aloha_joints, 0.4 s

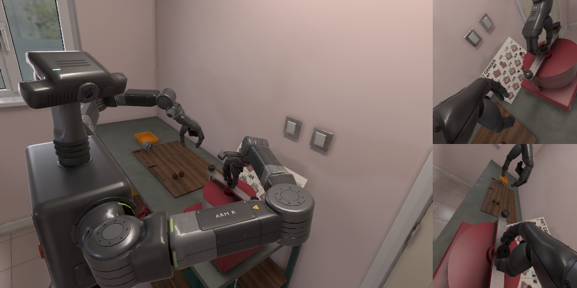R joints 98 26 -95 88 106 -53 -14, 491 11 288, 0 0 -100, 30 95 0, 38, tips 15 20 124, 24 73 125, 6 73 125, -10 40 64, -21 39 58. L joints 122 66 -110 111 95 -58 17, 461 259 347, 0 0 -100, -88 48 0, 41, tips 15 -19 124, 24 -75 126, 7 -75 125, -10 -40 66, -22 -39 60. Torso joints 381. Base. Camera -61 -550 812, 58 70 -43, 79 -60 8
[2.131, 1.146, -1.925, 1.935, 1.652, -1.019, 0.303, 0.43, 0.015, -0.019, 0.124, 0.024, -0.075, 0.126, 0.007, -0.075, 0.125, -0.010, -0.040, 0.066, -0.022, -0.039, 0.060, 1.716, 0.456, -1.649, 1.530, 1.854, -0.931, -0.252, 0.40, 0.015, 0.020, 0.124, 0.024, 0.073, 0.125, 0.006, 0.073, 0.125, -0.010, 0.040, 0.064, -0.021, 0.039, 0.058, 0.381, 0.000, 0.000, 0.000]

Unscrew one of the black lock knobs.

[2.128, 1.145, -1.927, 1.935, 1.650, -1.016, 0.303, 0.43, 0.015, -0.019, 0.124, 0.024, -0.074, 0.126, 0.007, -0.075, 0.125, -0.010, -0.040, 0.067, -0.021, -0.040, 0.060, 1.867, 0.432, -1.818, 1.739, 1.370, -0.910, 0.798, 0.39, 0.015, 0.020, 0.124, 0.024, 0.073, 0.125, 0.006, 0.073, 0.125, -0.010, 0.040, 0.066, -0.021, 0.039, 0.059, 0.382, 0.000, 0.000, 0.000]
